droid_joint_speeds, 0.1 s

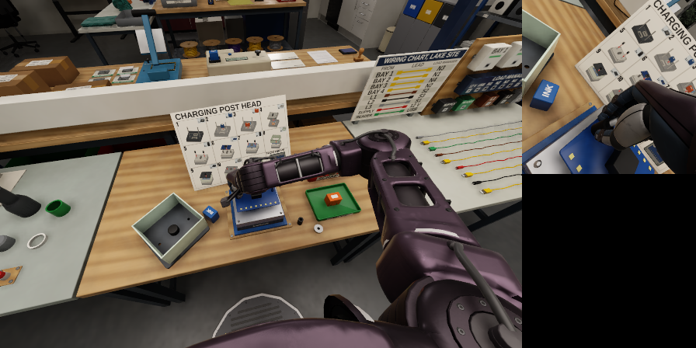R joints 76 34 -101 117 34 -67 78, 465 -16 129, 0 0 -100, 94 33 0, 10, tips 12 26 105, 20 48 106, 5 50 106, -8 34 55, -18 33 49. Torso joints 727. Base. Head -13 52. Camera 125 -18 642, 61 -14 -78, -22 -98 0

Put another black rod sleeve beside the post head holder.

[0.35, 0.04, 0.13, 0.21, 0.42, -0.19, -0.05, 1.00, 0.000, 0.000, 0.000, -0.001, -0.010, -0.004, 0.000, 0.000, 0.000, 0.000, 0.000, -0.012, 0.000, 0.000, 0.000, 0.006, 0.000, 0.000, 0.00, 0.00, 0.00]
